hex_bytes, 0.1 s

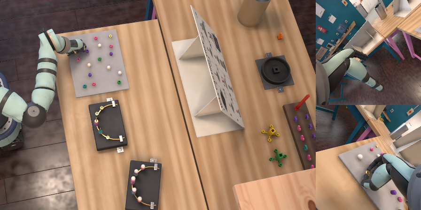R -147 1876 980, 0 100 0, 91 0 41, 5, tips 14 25 90, 15 50 91, 6 37 61. L -310 1559 1346, 0 100 0, -94 0 -34, 81, tips 13 10 103, 18 -89 104, 3 -90 105. Base. Camera 1874, 9 92 38, 100 -9 0

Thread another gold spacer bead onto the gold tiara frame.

800800800800800800F6D800800800800800800800800800800800800800800800000800800800800800800800800800800800800
